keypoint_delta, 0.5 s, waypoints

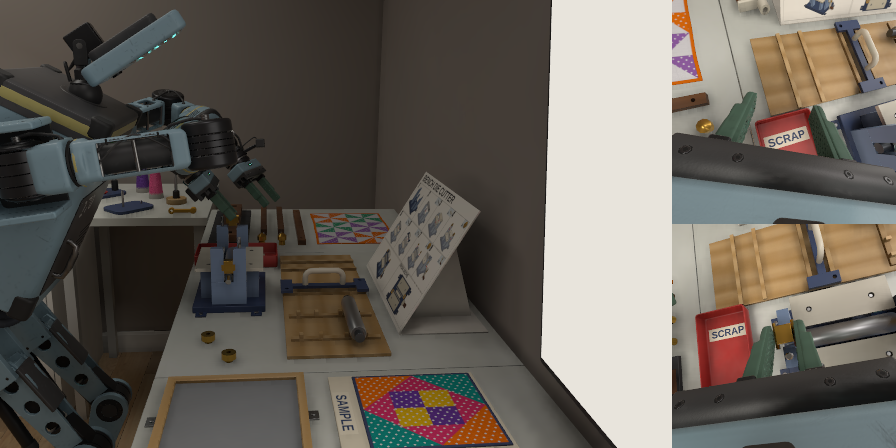R -248 378 1454, 64 77 5, 10 -2 -99, 23. L -173 385 1642, 67 71 -23, -33 0 -94, 61. Base. Camera 554, 1 26 96, 100 -2 0

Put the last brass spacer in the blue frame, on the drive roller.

R501534500501499476497500522 L500500500 B500500500
